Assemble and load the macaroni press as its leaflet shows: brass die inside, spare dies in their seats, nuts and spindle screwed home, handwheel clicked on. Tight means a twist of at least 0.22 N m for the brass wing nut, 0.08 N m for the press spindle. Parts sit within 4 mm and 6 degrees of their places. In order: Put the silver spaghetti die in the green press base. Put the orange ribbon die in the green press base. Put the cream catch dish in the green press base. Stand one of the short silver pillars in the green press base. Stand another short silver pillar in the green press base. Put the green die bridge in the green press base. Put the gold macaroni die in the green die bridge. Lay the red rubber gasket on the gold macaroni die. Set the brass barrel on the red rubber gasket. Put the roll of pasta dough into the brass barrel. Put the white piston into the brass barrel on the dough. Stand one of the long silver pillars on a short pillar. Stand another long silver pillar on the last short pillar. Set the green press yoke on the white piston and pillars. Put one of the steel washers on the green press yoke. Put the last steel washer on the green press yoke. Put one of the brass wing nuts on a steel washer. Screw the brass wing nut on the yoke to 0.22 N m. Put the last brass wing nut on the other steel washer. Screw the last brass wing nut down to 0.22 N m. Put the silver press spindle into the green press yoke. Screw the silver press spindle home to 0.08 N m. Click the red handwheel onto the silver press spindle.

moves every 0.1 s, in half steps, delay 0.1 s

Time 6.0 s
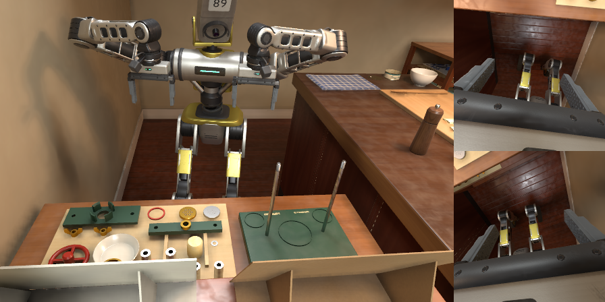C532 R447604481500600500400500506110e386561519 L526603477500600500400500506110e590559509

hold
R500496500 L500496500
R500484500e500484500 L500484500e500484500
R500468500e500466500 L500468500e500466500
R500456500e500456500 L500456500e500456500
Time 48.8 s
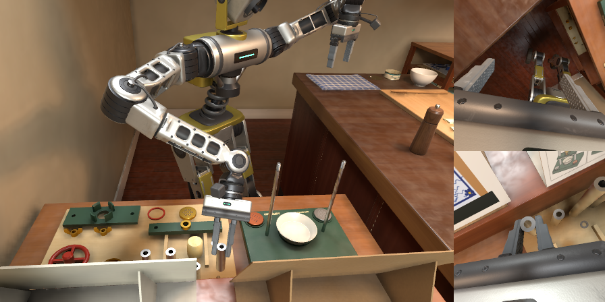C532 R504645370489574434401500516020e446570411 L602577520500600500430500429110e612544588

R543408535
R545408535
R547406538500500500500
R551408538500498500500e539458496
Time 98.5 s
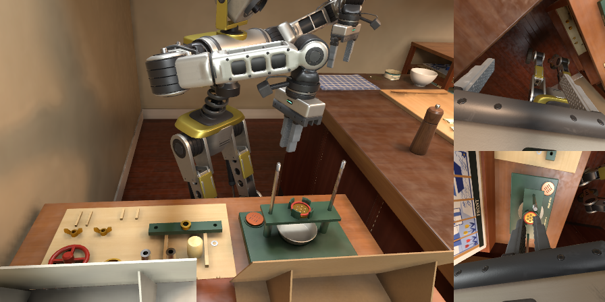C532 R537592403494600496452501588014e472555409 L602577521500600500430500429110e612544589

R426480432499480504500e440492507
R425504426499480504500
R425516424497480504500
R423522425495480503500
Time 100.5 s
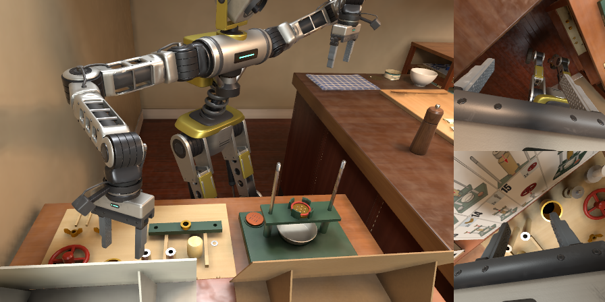C532 R451633358493597479405500531066e418572430 L602577521500600500430500428110e612544589

R456580522496480501500
R467564519496486501500
R475548516498490502500
R489524508
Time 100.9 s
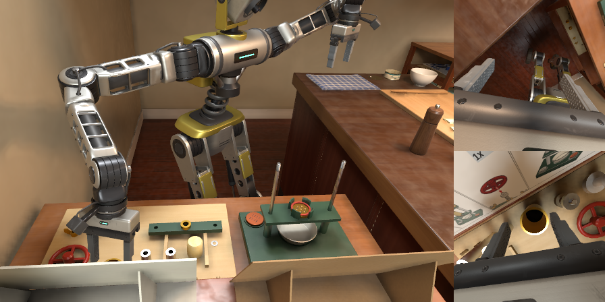C532 R442649363495597475402500518066e412575436 L602577521500600500430500428110e612544589

hold
hold
R500516498
R498534498
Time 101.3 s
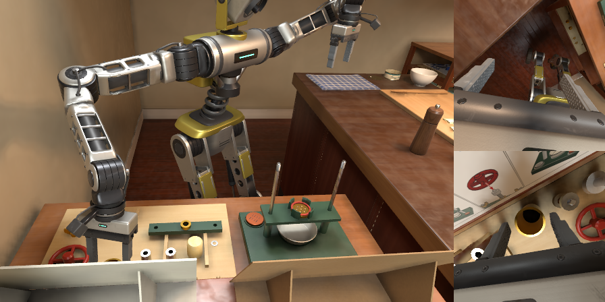C532 R442652363496597475401500516066e411575437 L602577521500600500430500428110e612544589

R498540500
R500538500
R502526500
R500514500
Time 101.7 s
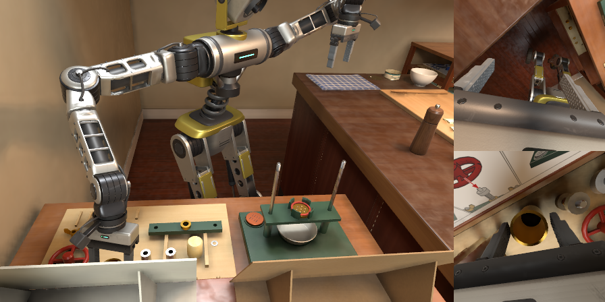C532 R441660363495597475401500516066e413575434 L602577521500600500430500428110e612544589

R500506500
hold
hold
R500500500500500500481
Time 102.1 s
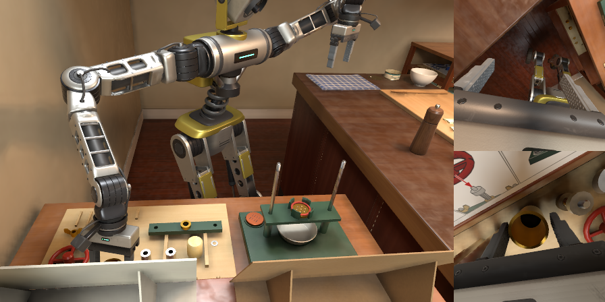C532 R441661363496597475401500516066e414574434 L602577521500600500430500428110e612544589

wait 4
R500500500500500500493
hold
hold
R500478500
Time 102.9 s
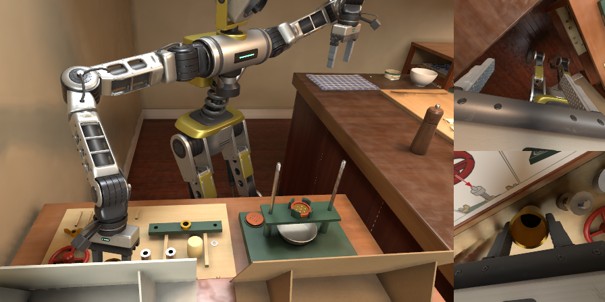C532 R441661363496597475401500516053e414574434 L602577521500600500430500428110e612544589

R500456502
R503438505
R507432517
R520430544500496500500
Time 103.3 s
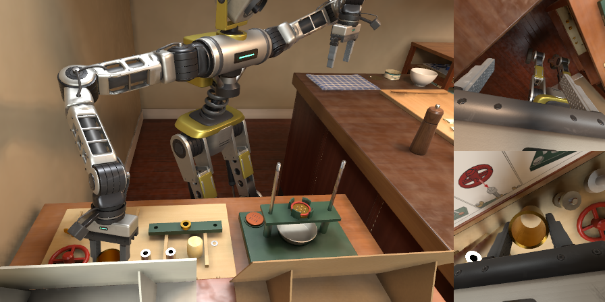C532 R442652364496597475401500516053e411575437 L602577520500600500430500428110e612544589

R530434569500494500500
R536436581500494500500
R540438581500494500500e477506543
R547440578500494500500e485510532
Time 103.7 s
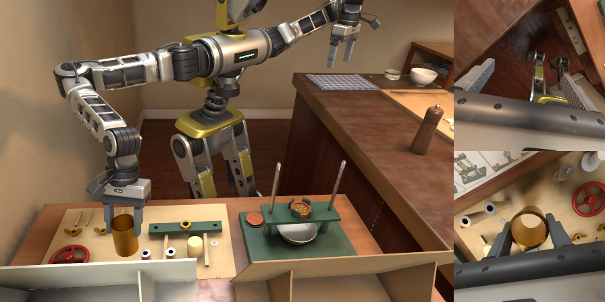C532 R448637379496597475401499512053e405575447 L602577520500600500430500428110e612544589

R555444577500494500500e493506517
R563448577500494498500e499500504
R570454572e508498485
R579462565502496500500e518498462
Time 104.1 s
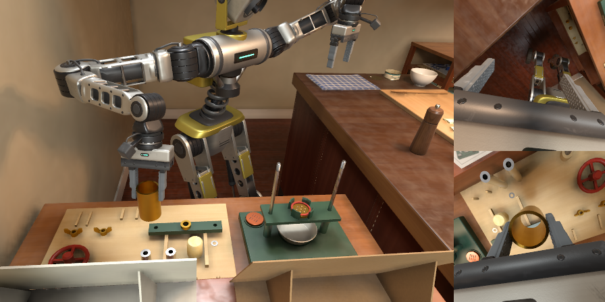C532 R460626396498597474400500509053e403576452 L602577520500600500430500428110e612544589

R590470559502494500500
R598478550500494500500
R602486544500496500500
R603490540500496500500
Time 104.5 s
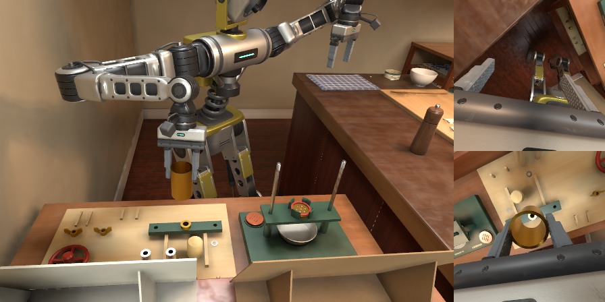C532 R483620408498597474400499505053e413572434 L602577520500600500430500428110e612544589

R603492538500494498500
R606492537500494498500
R606492535500494500500
R604494532500494500500e616474441
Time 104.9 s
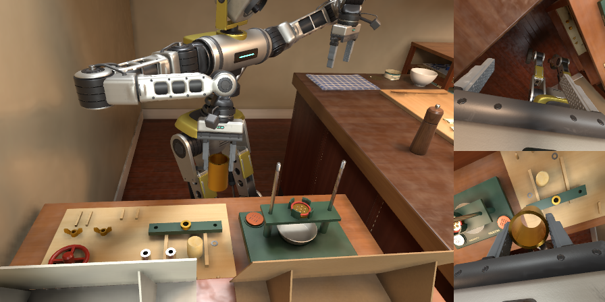C532 R503619415499597474400499501053e429569420 L602577520500600500430500428110e612544589

R605496528500494498500e616478455
R606496523500494498500e618484468
R607502515500494500500e615488477
R608508499500494500500e609492491
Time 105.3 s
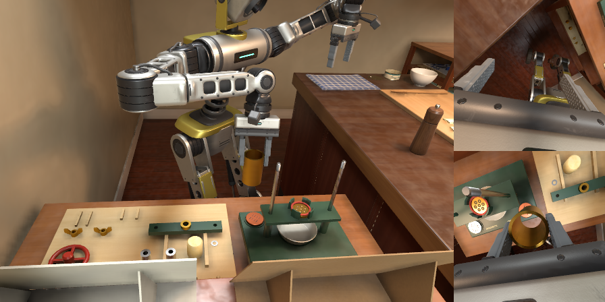C532 R526618421500597474400499497053e456564409 L602577520500600500430500429110e612544589

R606510482500494498500
R599512463500492498500
R589516449498490498500
R571516448498490498500
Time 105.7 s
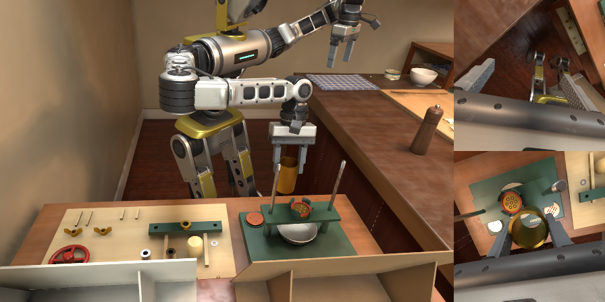C532 R549622416501597475400499492053e477564408 L602577520500600500430500429110e612544589

R550514455498492500500
R527514472
R508516487
hold
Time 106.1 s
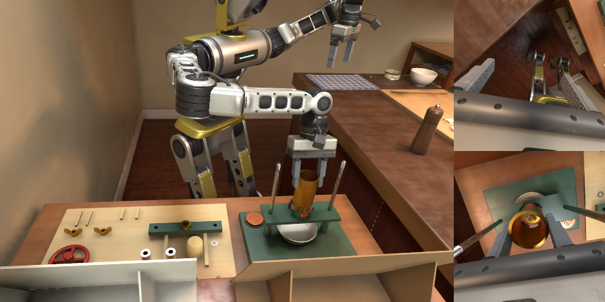C532 R558626408502597474401499488053e486567409 L602577520500600500430500429110e612544589

R498500498
hold
hold
R498502500
R498506500
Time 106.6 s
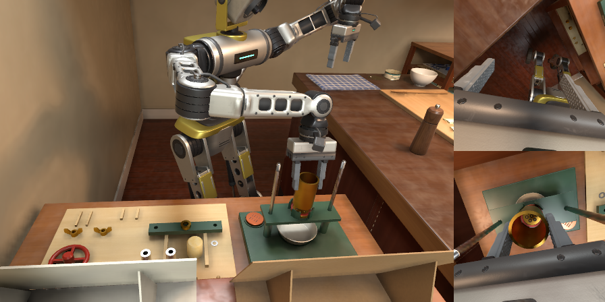C532 R558627408503597474401499488053e486567409 L602577520500600500430500429110e612544589

R498510500
R498512500
R498512500
R500510500
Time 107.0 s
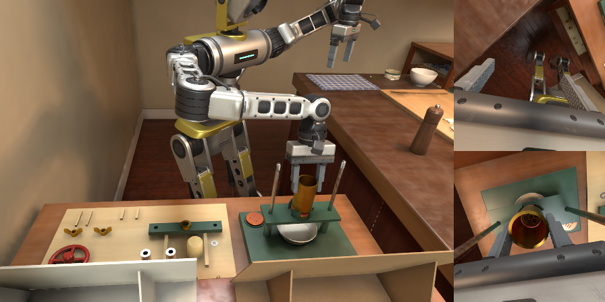C532 R558629408503597474401499488053e486569409 L602577520500600500430500428110e612544589

hold
hold
hold
R500500500500498500510
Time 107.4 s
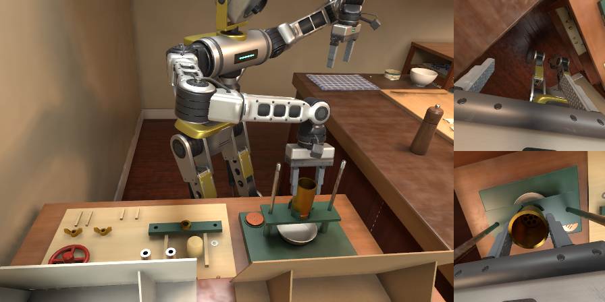C532 R558631408503597474401499488053e486569409 L602577520500600500430500428110e612544589

R500500500500498500509
hold
hold
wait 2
R500480500
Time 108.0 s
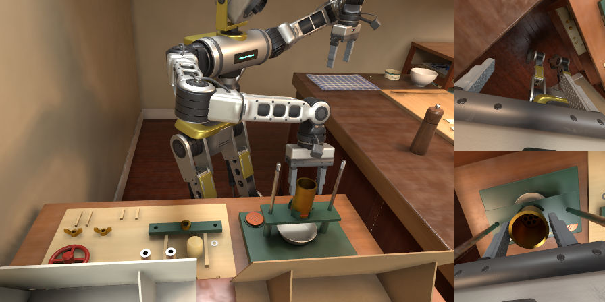C532 R558631408503597474401499487062e486569409 L602577521500600500430500429110e612544589

R496460501
R478452513504500501500
R455456527506500501500
R429466538510502502500
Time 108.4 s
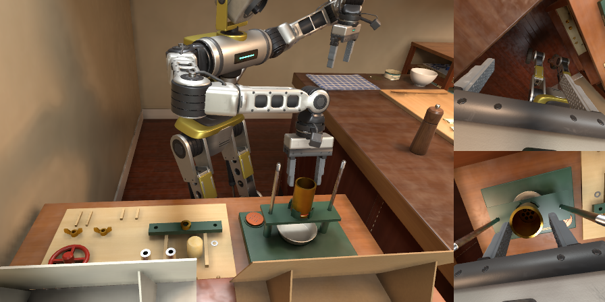C532 R555623410503597476401500487062e484566409 L602577521500600500430500428110e612544589

R411482541512502502492
R404508530514502502500e411500498
R403532515514502502500
R405548501514502502500
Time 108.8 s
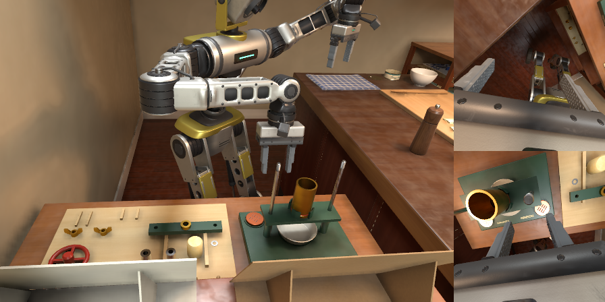C532 R536621417502599484401500488054e467565408 L602577521500600500430500429110e612544589

R408556490512502502500
R417560477510502502500
R420560465
R424560456506500501500
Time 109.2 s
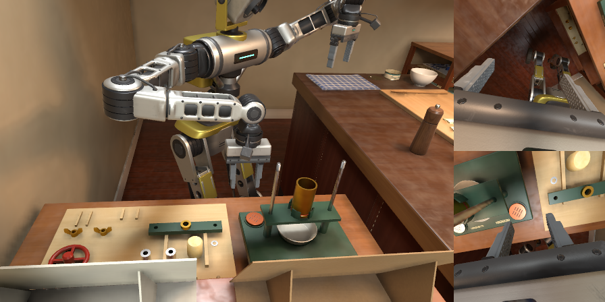C532 R514635413501600492401500489054e442572413 L602577521500600500430500428110e612544589

R426558452506500501500
R429558450506502501500
R429558448506502501500
R431556447
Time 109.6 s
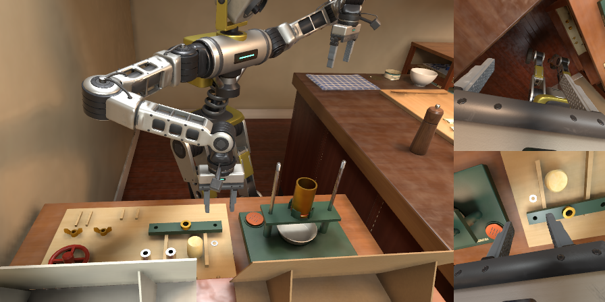C532 R500647403501600497401500490054e432574418 L602577521500600500430500428110e612544589

R437552450504500501500
R452542460
R466528472502500500500
R484514487
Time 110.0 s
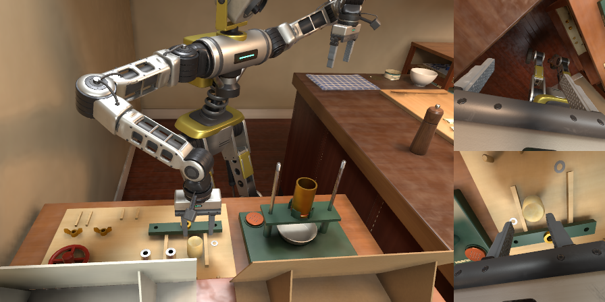C532 R488657394500600500401500490054e427574422 L602577520500600500430500428110e612544589

hold
R500500500
hold
R500502498
R502512498
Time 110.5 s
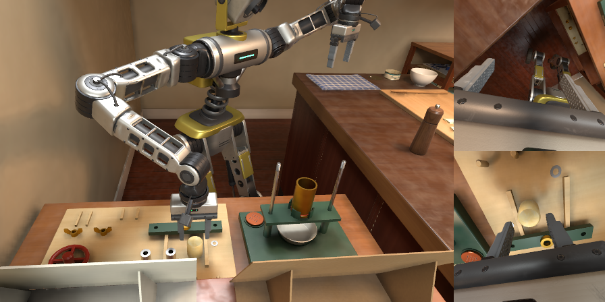C532 R486658393500600500401500490054e427575422 L602577521500600500430500428110e612544589

R502524500
R500526500
R500522500
R500516500
